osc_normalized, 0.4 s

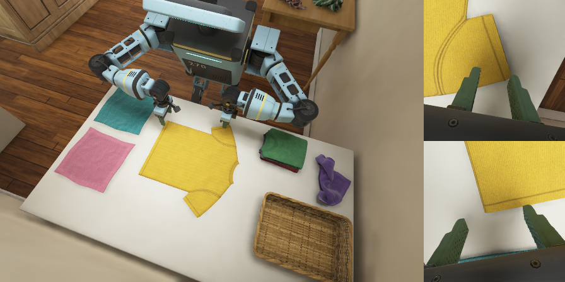R 385 -129 69, 0 -1 -100, 100 0 0, 74. L 313 176 68, 0 0 -100, -100 1 0, 37. Base. Camera 904 240 969, -46 -10 -88, -30 95 5

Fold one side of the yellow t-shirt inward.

[-0.002, 0.012, -0.120, 0.000, 0.000, 0.000, 0.19, -0.013, 0.009, -0.124, 0.000, 0.000, 0.000, 0.32, 0.000, 0.000, 0.000]
